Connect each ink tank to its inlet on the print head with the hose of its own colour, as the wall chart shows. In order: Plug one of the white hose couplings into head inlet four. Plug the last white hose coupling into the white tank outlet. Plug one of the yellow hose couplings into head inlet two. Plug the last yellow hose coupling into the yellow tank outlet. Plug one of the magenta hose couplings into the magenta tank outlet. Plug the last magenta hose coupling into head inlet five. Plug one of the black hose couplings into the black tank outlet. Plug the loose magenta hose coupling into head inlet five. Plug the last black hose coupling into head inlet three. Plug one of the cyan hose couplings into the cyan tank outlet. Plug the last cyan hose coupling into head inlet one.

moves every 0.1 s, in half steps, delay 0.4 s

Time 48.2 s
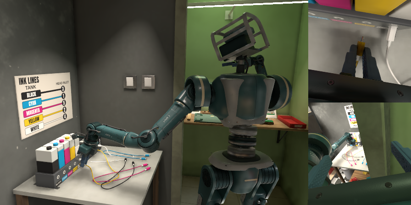C511 R616502591403514480480500598110e692565586 L405631510466594508524500597013e492586473

hold
L492498493499500498500
L484496489498500493500
L483496495
L484498499
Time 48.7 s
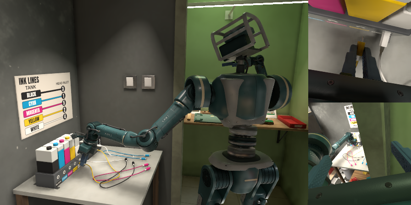C511 R616502591403514480480500598110e692565586 L404631511466594508522500598013e491586475

L485500502
L484500504
L482500503
L480500504
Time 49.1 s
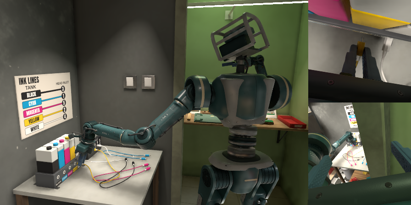C511 R616502591403514480480500598110e692565586 L401631510469595507522500598013e488583477

L478500504
L477500506
L480500504
hold
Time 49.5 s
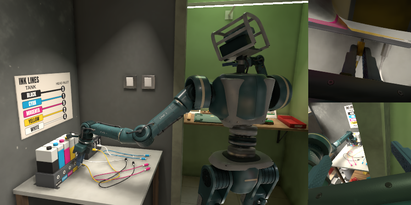C511 R617502591403514480480500598110e692564586 L399631510470595507522500598013e486582479

L487500502
L493500502
L498500499
L502498499
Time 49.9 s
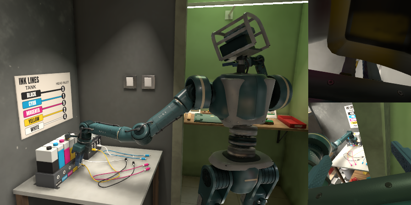C511 R617502591403514480480500598110e692565586 L398631510471596507522500598013e484581481

hold
hold
hold
L502498501
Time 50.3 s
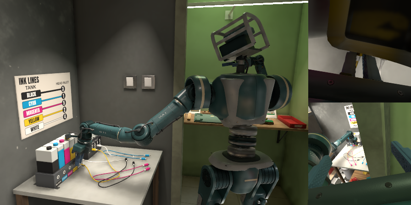C511 R616502591403514480480500598110e692565586 L398631510469595507522500598013e486582479

L502500501500500500512
hold
hold
L500500500
hold
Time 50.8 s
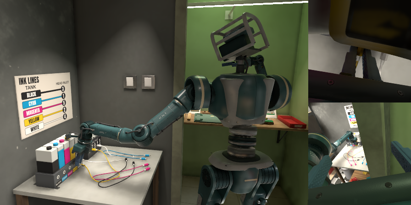C511 R616502591403514480480500598110e692564586 L398631510469595507522500598013e486582479

hold
hold
Le502506507
Le506518521
